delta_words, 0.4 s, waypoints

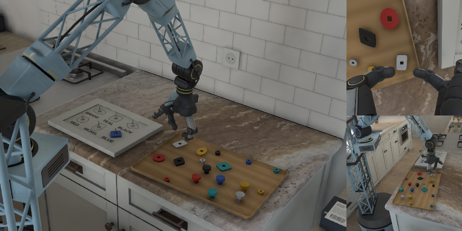R 46 938 1617, -7 99 8, -58 -10 81, 41, tips 0 -33 158, 30 125 157, 0 31 161, -30 123 159. Camera 1913, 1 47 88, 100 -2 0

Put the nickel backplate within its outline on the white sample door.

R right 3 down 9 near 1 tipaway 0 close 1t500501500i500501500m500499500r500502498
